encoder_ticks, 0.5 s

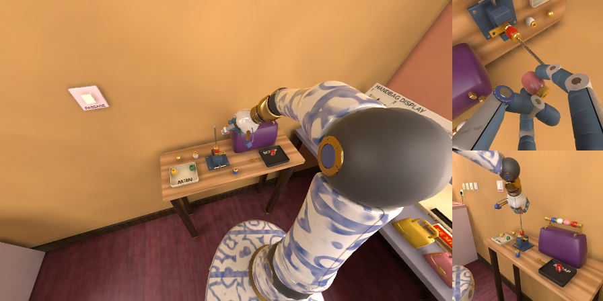R joints -6 4 -8 116 51 50 -93, 505 131 231, 35 57 -75, 36 65 67, 32, tips 0 28 102, 19 9 148, -20 9 148. Torso joints 453. Camera 18 150 674, 66 -1 -76, -1 -100 0
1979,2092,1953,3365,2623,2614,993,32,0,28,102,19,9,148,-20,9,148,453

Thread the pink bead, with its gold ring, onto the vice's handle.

1936,2100,1990,3282,2581,2615,1125,17,0,28,102,13,8,147,-14,9,146,453
